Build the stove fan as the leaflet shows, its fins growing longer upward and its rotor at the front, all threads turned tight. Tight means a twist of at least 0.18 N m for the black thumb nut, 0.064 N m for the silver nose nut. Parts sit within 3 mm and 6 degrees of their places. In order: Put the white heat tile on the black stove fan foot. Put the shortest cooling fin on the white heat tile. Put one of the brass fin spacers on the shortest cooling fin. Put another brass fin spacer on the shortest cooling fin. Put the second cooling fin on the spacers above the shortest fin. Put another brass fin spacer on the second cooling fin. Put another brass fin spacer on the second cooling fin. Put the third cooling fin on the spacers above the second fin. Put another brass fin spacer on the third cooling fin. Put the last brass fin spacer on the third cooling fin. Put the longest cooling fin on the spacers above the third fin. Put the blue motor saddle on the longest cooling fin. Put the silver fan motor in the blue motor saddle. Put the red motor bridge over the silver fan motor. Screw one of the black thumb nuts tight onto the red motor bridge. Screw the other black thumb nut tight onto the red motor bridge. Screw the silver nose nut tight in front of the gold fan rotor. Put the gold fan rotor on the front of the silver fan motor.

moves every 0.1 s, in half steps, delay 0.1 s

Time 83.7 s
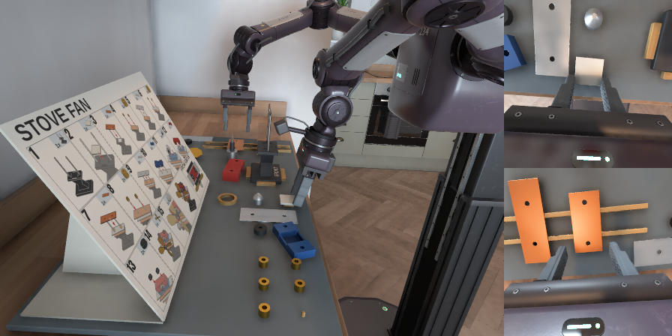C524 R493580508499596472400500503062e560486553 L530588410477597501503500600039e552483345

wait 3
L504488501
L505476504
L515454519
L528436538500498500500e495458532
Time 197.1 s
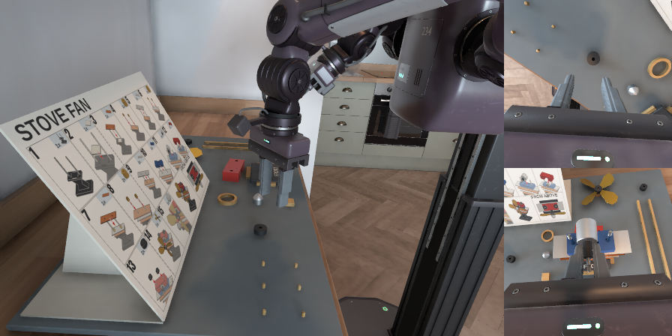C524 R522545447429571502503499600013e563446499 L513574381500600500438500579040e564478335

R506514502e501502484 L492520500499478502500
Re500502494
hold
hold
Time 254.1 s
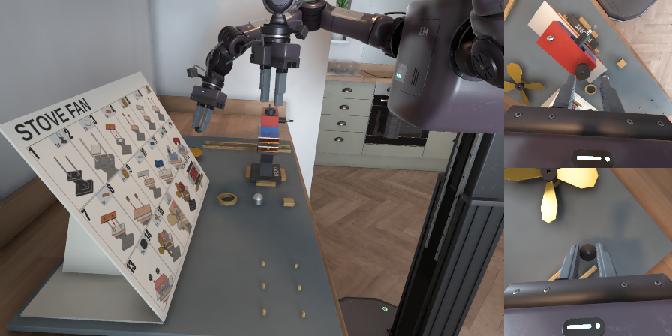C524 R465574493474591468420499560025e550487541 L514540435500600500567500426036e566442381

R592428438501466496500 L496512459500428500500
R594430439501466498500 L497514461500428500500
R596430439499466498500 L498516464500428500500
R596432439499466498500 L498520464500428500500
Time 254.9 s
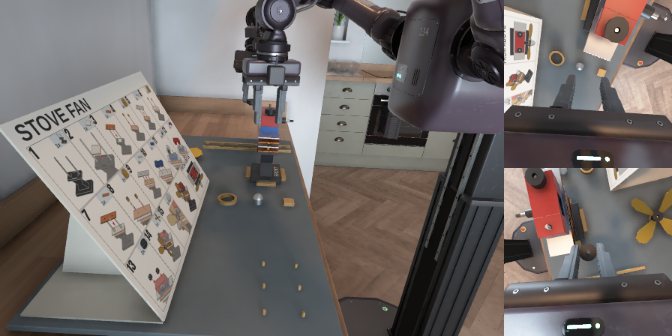C524 R506545466494591459401500513025e563469548 L512548419500600501596500528036e560453364

R554474466498482499500 L499526470499428502500e491522481
R529488481 L498528472500428500500
L497528474500428500500
L497530474500428500500
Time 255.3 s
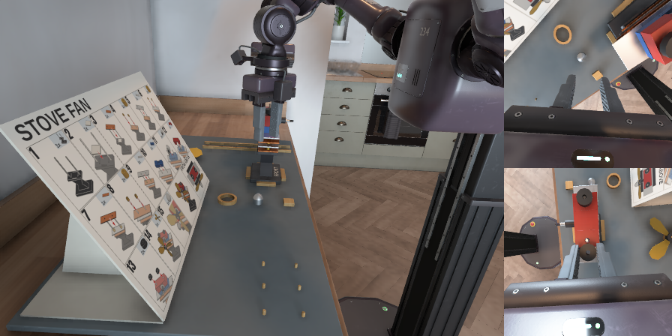C524 R515540460499591458400500502025e565467548 L511554413500600501567499574036e558459358

L499530475500428500500
L499530475500428500500
L501530475500428500500e491526487
L501530475500428500500e493522489
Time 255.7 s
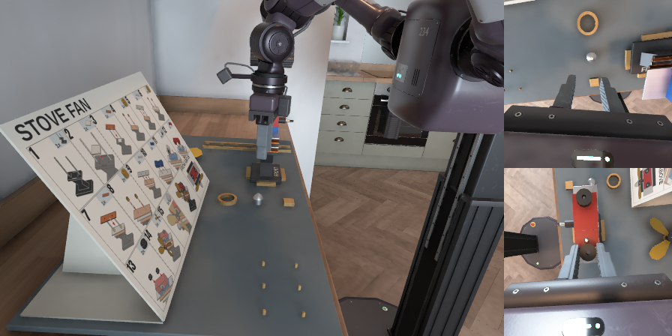C524 R515540460499591458400500502025e565467548 L510560408500600501524499597036e556466353

R502498501 L499532477500428500500
L498532479500430500500
L500530479500432500500
L501524484498446499500
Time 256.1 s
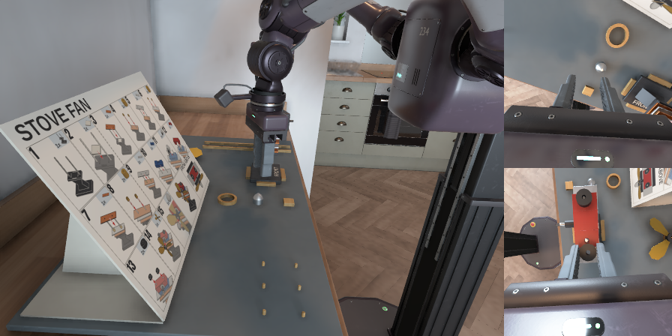C524 R515540460499591458400500502025e565466548 L510569402500600501463499593036e555471349

L501516490500464500500
L503506497499482502500
hold
L502498501
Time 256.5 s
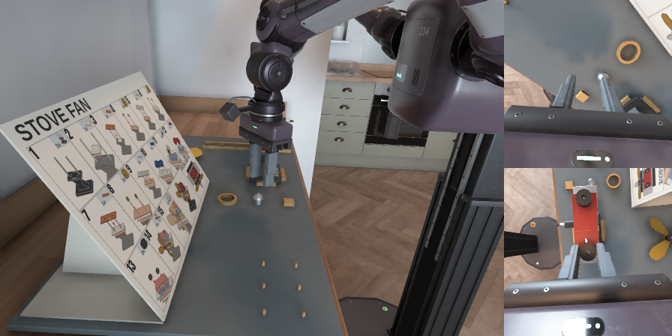C524 R515540460499591458400500502025e565466548 L509572400499600500442500582036e555475347

hold
hold
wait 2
R503498503 L503500503
hold
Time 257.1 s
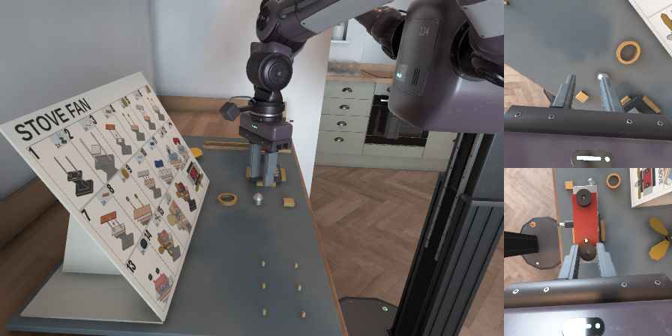C524 R515540460499591458400500502025e565466548 L509572400499600500443500582036e555475347

L502498501
hold
hold
R502502486
R504504472500498500500
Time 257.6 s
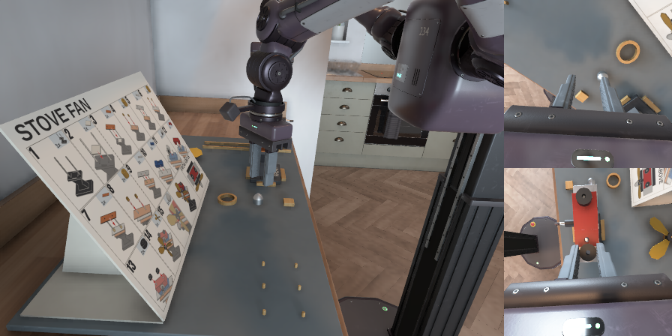C524 R515540460499591458400500502025e566467548 L509572400499600500443500582036e555475347

R506504475
R504504487
R504502495
hold
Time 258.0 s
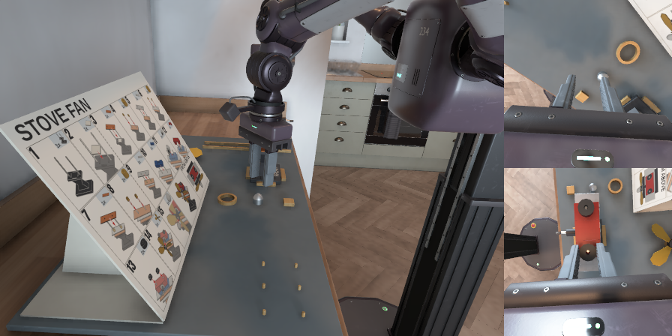C524 R515541456499591458400500502025e563466545 L509572400499600500443500582036e555475347

hold
hold
R502502501
R502508501
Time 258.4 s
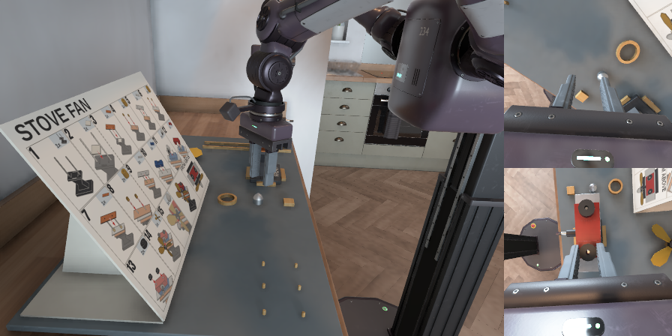C524 R515542455499591458400500502025e563467545 L509572400499600500443500582036e555475347

R502510501
R502510501
R504508501
hold
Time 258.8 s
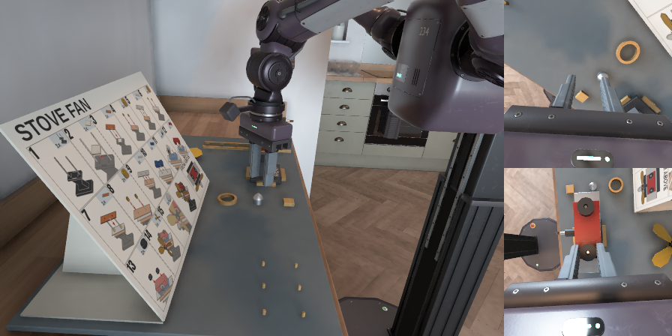C524 R515544455499591458400500502025e562467545 L509572400499600500443500582036e555475347

R502498501
hold
R502498501500508500500
R500498500499540502500
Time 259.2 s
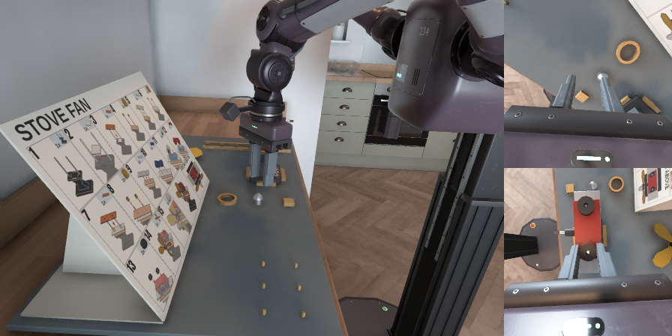C524 R515544455500591458400500501025e562468545 L509572400499600500443500582036e555475347

R500498500499574502500
R499498502500588500500e504496499
R499498502500590500500
R499498502500590500500
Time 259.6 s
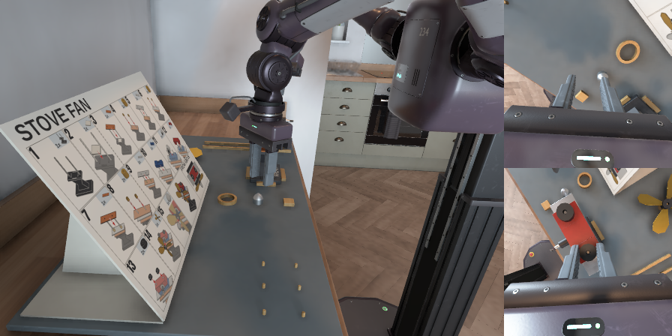C524 R515544455477591464416500554025e564468547 L509572400499600500443500582036e555475347

R499498502500590500500
R501500502502590501500e472466427
R501500502502592501500e473458408
R501500502502592501500e489444392
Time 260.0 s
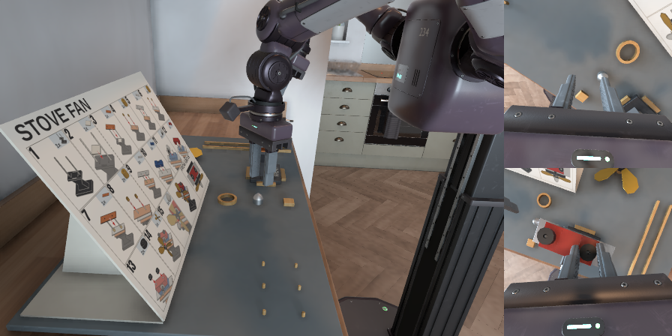C524 R514544456460591487470500595025e559463536 L509572400499600500443500582036e555475347

R503500503502592501500e504438382
R503500503502592501500e516444377
R503500503502584501500e517460388
R504500501502552501500
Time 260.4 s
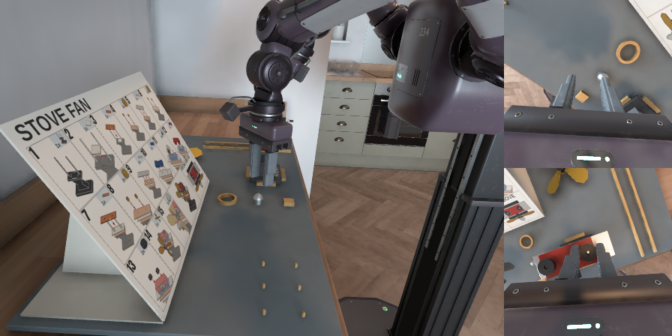C524 R514544457460591513530500595025e559451512 L509572400499600500443500582036e555475347

R502500501500518500500
hold
hold
R502500501500500500500
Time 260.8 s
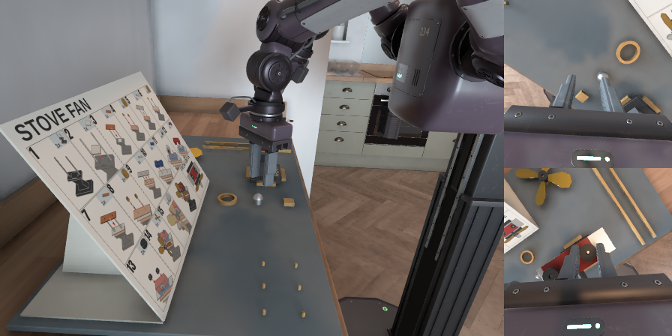C524 R514544457463590523552500586025e560449504 L509572400499600500443500582036e554475347

R502500501500500500520
hold
hold
hold
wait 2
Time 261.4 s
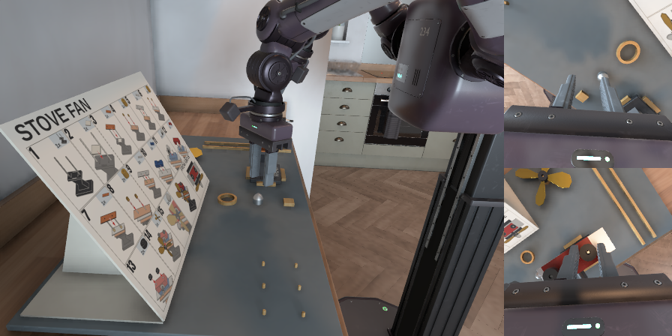C524 R514544457463590523552500586034e560449504 L509572400499600500443500582036e555475347

R504496501499492498500
R503492503498458493500
R503490503497424491500e519494581
R505490506497410489500e523498589
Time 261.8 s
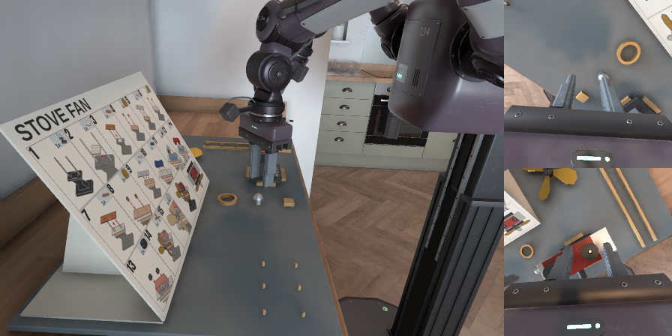C524 R514544456463591517539499592045e561448508 L509572399499600500443500582036e555475347

R505492504498408487500e518506579
R504496499502408486500
R503496497504408487500
R503498497505408489500
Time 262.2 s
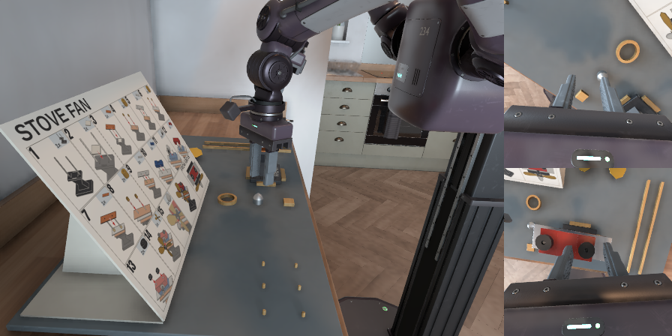C524 R515542457469595492471499596045e566448526 L509572400499600500443500582036e554475347

R504498501507408490500e502502507
R504498501509408492500
R504498499510408495500
R504500501512408495500
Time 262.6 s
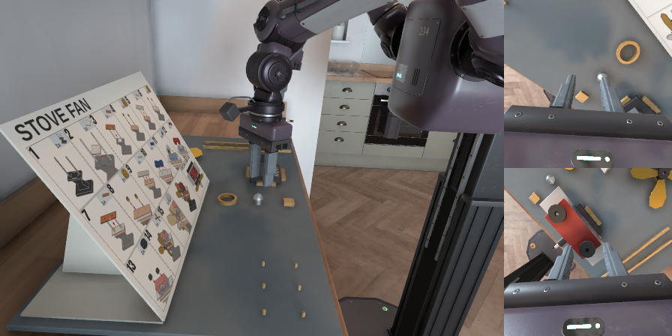C524 R515542456486597482421500561045e567449528 L509572400499600500443500582036e555475347

R502500501513408498500e487494454
R502502501513408500500
R504504501512408502500e487496452
R504502501511408505500e491496455
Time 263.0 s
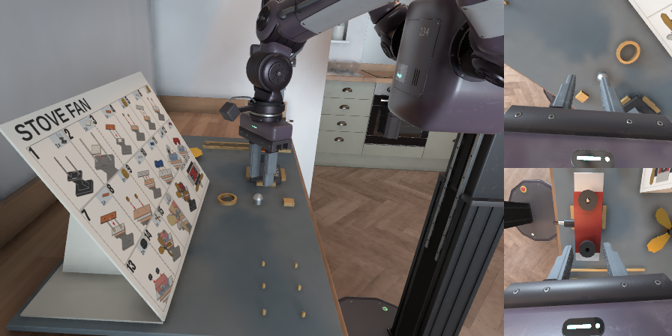C524 R515543456502599487401500486045e566447519 L509572400499600500443500582036e555475347

R504506501510408507500e494496458
R501508502510408509500
R503510503508418509500
R503506503505452506500
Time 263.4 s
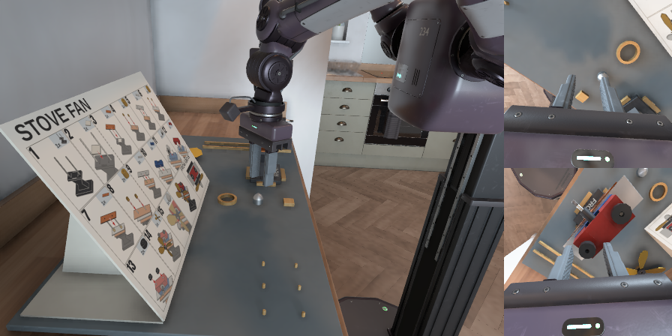C524 R515544456502600498434500425045e565445511 L509572400499600500443500582036e555475347

R502500501501484502473
hold
hold
hold
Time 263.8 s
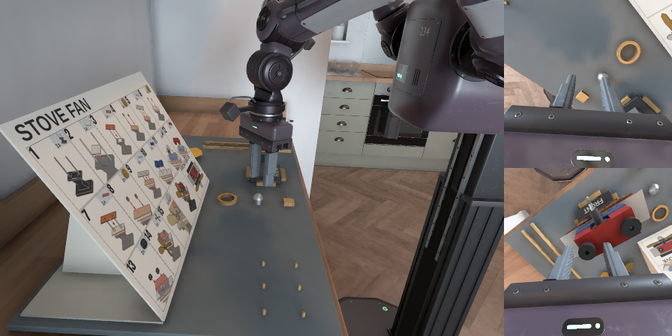C524 R515545456500600500452500412042e567443508 L509572400499600500443500582036e555475347

hold
hold
R502498501500512500500
R502498501500552500500
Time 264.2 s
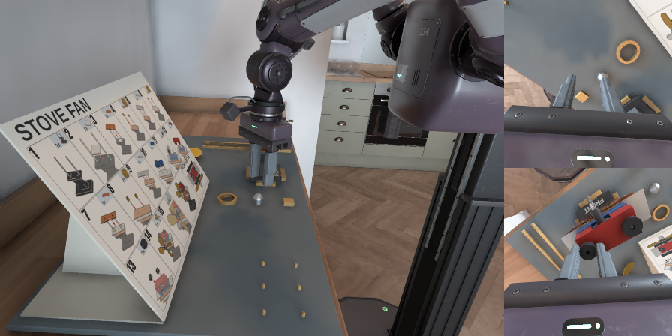C524 R515545456500600500452500413025e567443508 L509572400499600500443500582036e555475347

R502498501500592500500
R502498501500610500500
R502498501499614502500
R502498499499614502500
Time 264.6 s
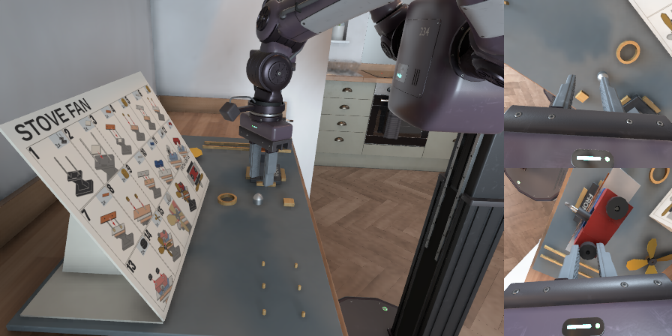C524 R515545456500600500411501454025e563447511 L509572400499600500443500582036e555475347

R502498499499614502500
R500498500499612502500
R500498500499612502500e482524511
R500500500499612502500
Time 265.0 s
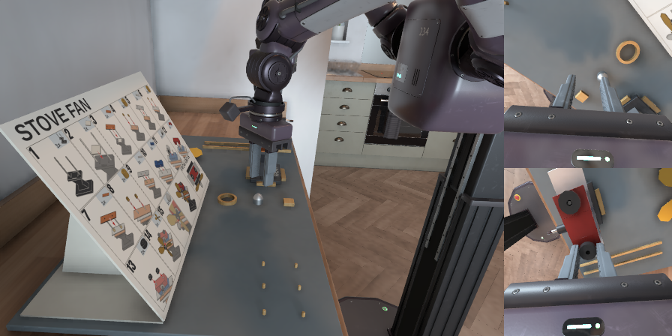C524 R515545456501600500407500538025e558452515 L509572400499600500443500582036e555475347

R500498500499612502500
R500500500499612502500
R500500500501612502500e492508498
R500500500501612502500e498498493
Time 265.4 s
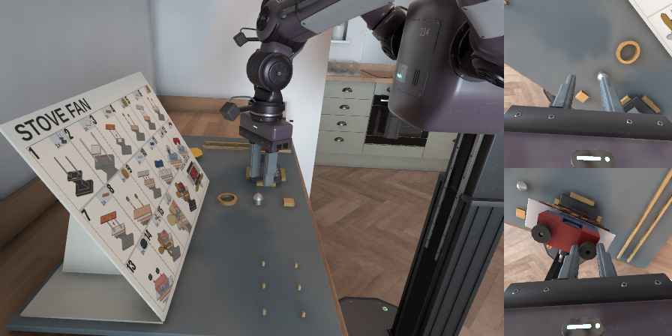C524 R515545456501600500468500595025e555458518 L509572400499600500443500582036e555475347

R500500500501612502500e500496492
R500500500501614502500e498502493
R499500502502612501500e498500493
R501500502500612500500e495504494
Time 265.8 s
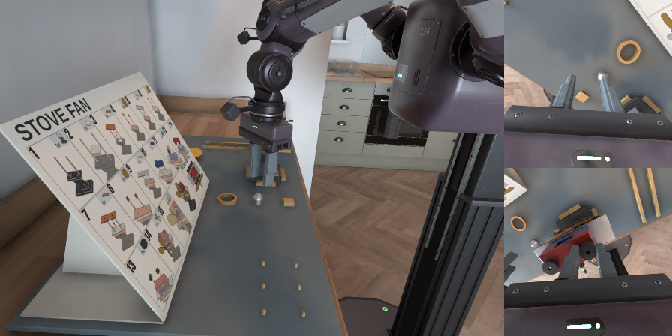C524 R515545456500600501551500586025e555457518 L509572400499600500443500582036e555475347

R501500502500612500500e498500493
R501500502500612500500e498500493
R501500502500612500500e498500493
R501500502500612500500e495504494
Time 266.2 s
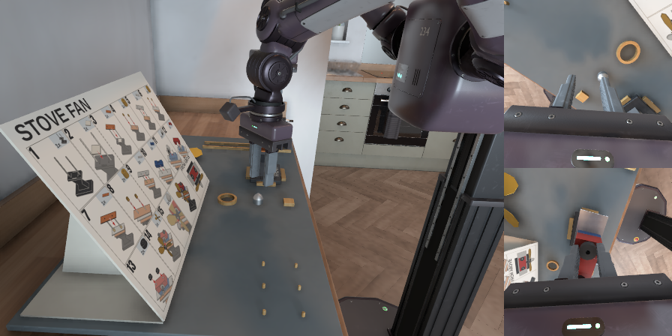C524 R515545456500600501596500528024e555457518 L509572400499600500443500582036e555475347

R501500502500602500500e498502493
R501500502500560500500
R502500501500520500500
hold
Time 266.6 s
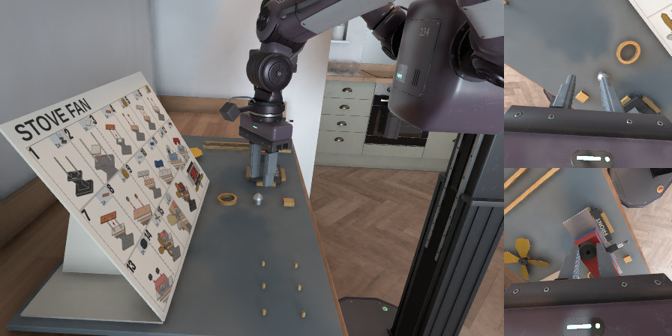C524 R515545456500600500587500451025e555457518 L509572400499600500443500582036e555475347

hold
R501500502500498500510
R501500502500498500508
hold
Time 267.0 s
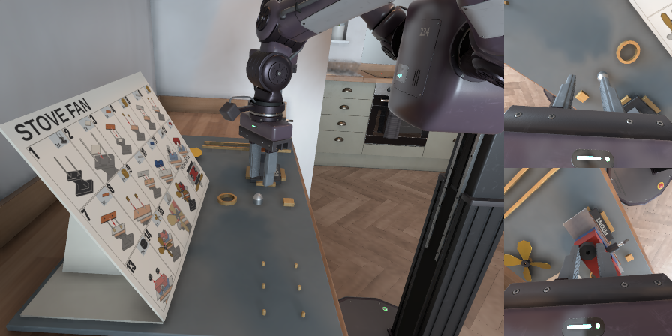C524 R515545456501600500586500450025e555457518 L509572400499600500443500582036e555475347

hold
hold
R504498501
R506498502500490500500
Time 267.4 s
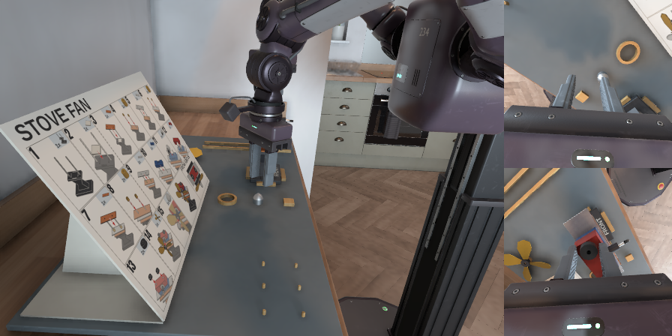C524 R515545456501600501586500450033e555457518 L509572400499600500443500582036e555475347

R504498501500446500500
R504498501500404500500e513478483
R504498501500386500500
R501498502500384500500
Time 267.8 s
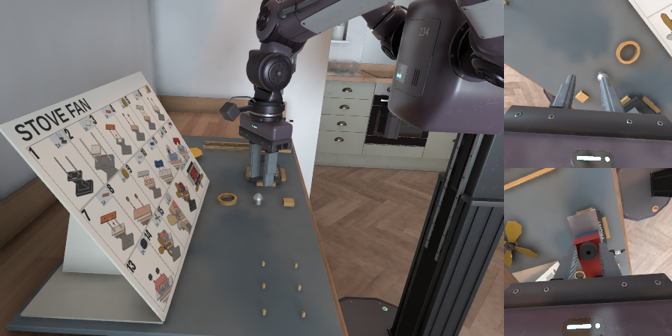C524 R515545456501600501599500487033e557455516 L509572400499600500443500582036e555475347

R501500502500384500500e518476482
R501500502500384500500
R504498501500384500500
R504498501498384499500e520478481
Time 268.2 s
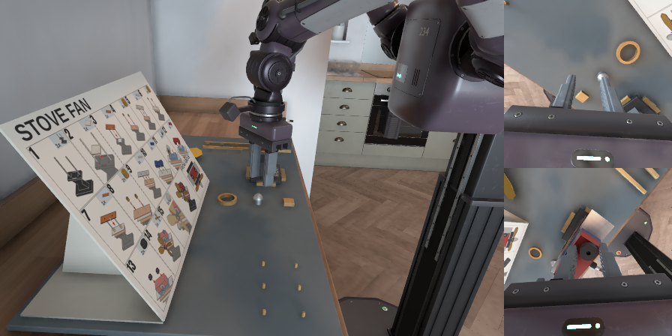C524 R515545456500600501573499569033e561449513 L509572400499600500443500582036e555475347

R503498503498384499500
R501498502500384500500e510490488
R502500501500386500500e500500494
R502500501500386500500e499500496
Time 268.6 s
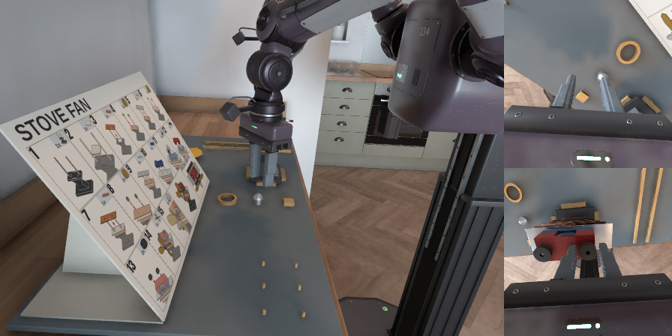C524 R515545456500600501492499600033e565445510 L509572400499600500443500582036e555475347

R501498502500384500500e498502499
R501498502498384499500e496504501
R503498503498384499500e497502497
R503498503500384500500e497500495
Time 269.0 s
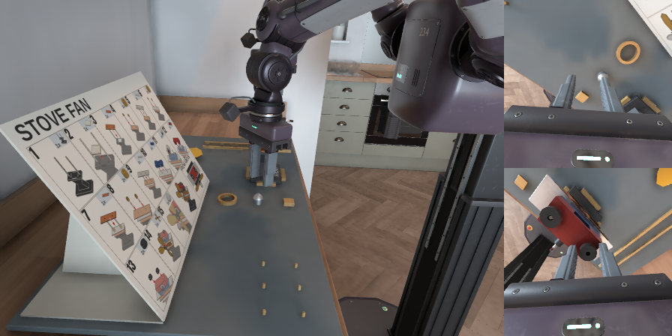C524 R515545456500600500418500557033e565445510 L509572400499600500443500582036e555475347

R504500501500384500500e495504496
R502500501500384500500e495504494
R502498501500384500500e500500494
R501498502500396500485e495502496
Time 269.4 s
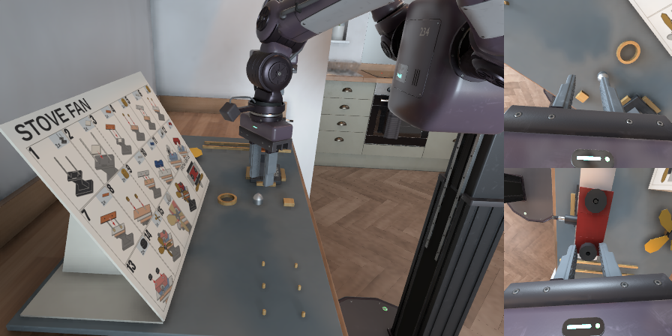C524 R515545456500600500404500472033e565445509 L509572400499600500443500582036e555475347

R503498503500438500500
hold
R503500503500498500500
R502500501
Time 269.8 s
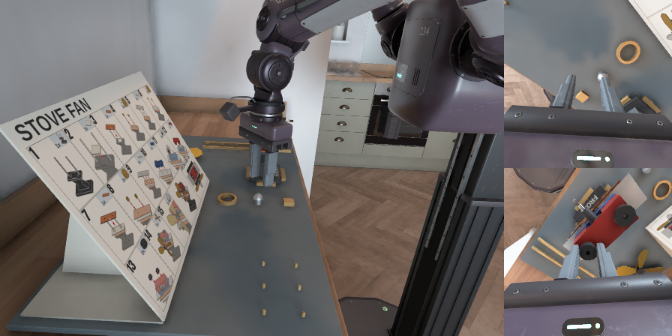C524 R515545456500600500429500429025e566444509 L509572400499600500443500582036e555475347

hold
R502500501500510500500
R502500501500552500500
R502500501500594500500
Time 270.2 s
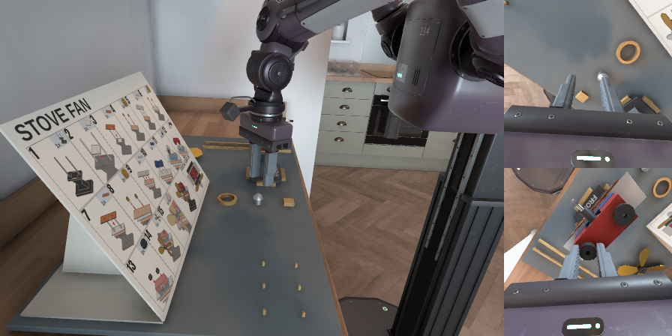C524 R515545456500600500423500436025e565444509 L509572400499600500443500582036e555475347

R502500501500610500500
R502500501500612500500
R502500501499612502500
R502500501499612502500
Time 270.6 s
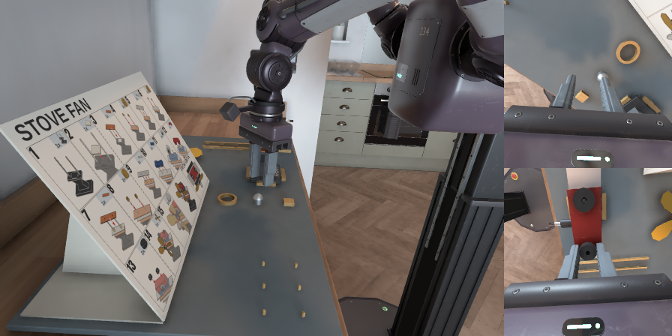C524 R515545456500600500400500503025e561449514 L509572400499600500443500582036e555475347

R502500501499612502500
R502500501499612502500
R502500501499612502500e484522506
R502500501499612502500
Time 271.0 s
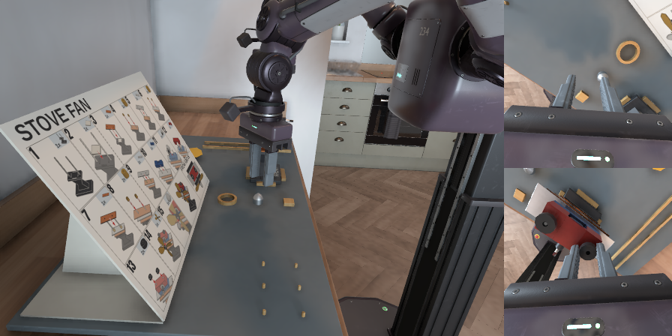C524 R515545456500600500445500584025e556455517 L509572400499600500443500582036e555475347

R502500501499612502500e492510498
R502500501500612500500
R502500501502612501500e498500493
R502500501502612501500e498498491
